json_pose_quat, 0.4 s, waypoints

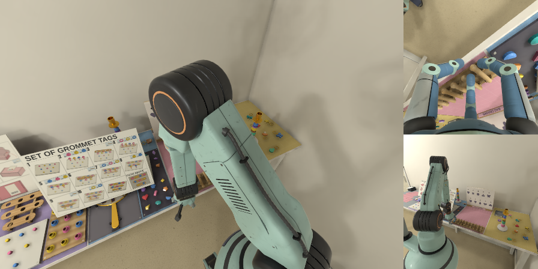R 321 133 831, 22 0 -97, 91 36 21, 29, tips 0 -22 146, 19 11 146, -19 11 147. Base. Head -25 47. Camera 42 176 1562, 62 -29 -73, -42 -91 0
{"arm": {"position": [0.321, 0.133, 0.831], "rotation": [0.092, 0.560, 0.821, 0.065], "gripper": 0.029, "thumb": [0.000, -0.022, 0.146], "index": [0.019, 0.011, 0.146], "middle": [-0.019, 0.011, 0.147]}, "base": [0.000, 0.000, 0.000], "head": [-0.436, 0.821]}

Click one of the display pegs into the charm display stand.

{"arm": {"position": [0.321, 0.133, 0.824], "rotation": [0.092, 0.559, 0.821, 0.065], "thumb": [0.000, -0.023, 0.147], "index": [0.019, 0.011, 0.147]}}
